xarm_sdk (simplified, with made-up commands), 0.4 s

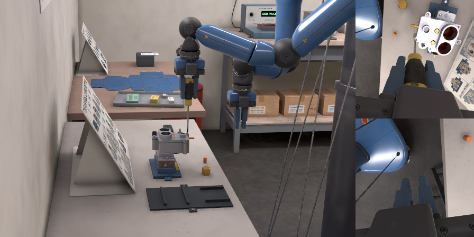R 333 -98 133, 0 -1 -100, 94 -33 0, 14. L 541 -107 262, 0 0 -100, 95 -30 0, 31. Base. Camera 1401 1511 746, -43 -85 -30, -89 45 2
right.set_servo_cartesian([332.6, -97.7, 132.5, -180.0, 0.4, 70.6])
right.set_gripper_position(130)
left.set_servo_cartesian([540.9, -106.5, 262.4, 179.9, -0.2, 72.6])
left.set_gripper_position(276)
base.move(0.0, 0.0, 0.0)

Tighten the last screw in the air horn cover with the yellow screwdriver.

right.set_servo_cartesian([332.6, -97.6, 132.8, -180.0, 0.4, 70.6])
left.set_servo_cartesian([540.7, -106.8, 257.2, 179.9, -0.2, 74.1])
left.set_gripper_position(0)
